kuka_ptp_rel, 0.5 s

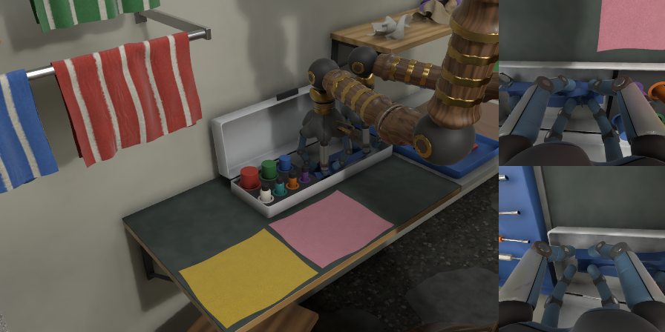R joints -14 7 -8 88 -10 -97 -24, 572 -112 825, 3 -18 -98, 71 69 -10, 40, tips 0 -30 179, 30 0 179, 0 30 179, -30 0 179. L joints -57 9 45 89 -3 -93 -33, 571 62 820, 1 -7 -100, -71 71 -6, 40, tips 0 30 179, 30 0 179, 0 -30 179, -30 0 179. Torso joints 568. Base. Camera -261 929 1541, 70 -50 -52, -60 -80 -5

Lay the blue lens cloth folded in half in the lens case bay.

R: PTP_REL {A1 -0.14, A2 -0.85, A3 -0.64, A4 5.23, A5 -2.63, A6 -0.52, A7 -0.43}
R: GRIP(40.5)
L: PTP_REL {A1 0.35, A2 0.23, A3 -0.98, A4 4.44, A5 -1.30, A6 -1.72, A7 0.09}
L: GRIP(39.8)
